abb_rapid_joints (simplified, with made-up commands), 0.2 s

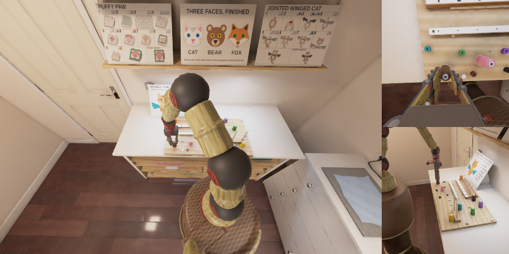R joints -2 16 34 99 0 30 33, 537 16 967, -1 0 -100, -51 -86 1, 28. Torso joints 326. Base. Camera 43 155 1810, 52 -31 -80, -50 -87 0
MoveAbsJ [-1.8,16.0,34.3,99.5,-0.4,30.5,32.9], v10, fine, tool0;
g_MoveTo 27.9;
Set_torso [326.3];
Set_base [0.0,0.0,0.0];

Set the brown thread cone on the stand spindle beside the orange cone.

MoveAbsJ [1.0,17.5,31.9,95.9,-0.4,35.1,30.2], v300, fine, tool0;
g_MoveTo 1.4;
Set_base [0.1,-0.1,0.0];
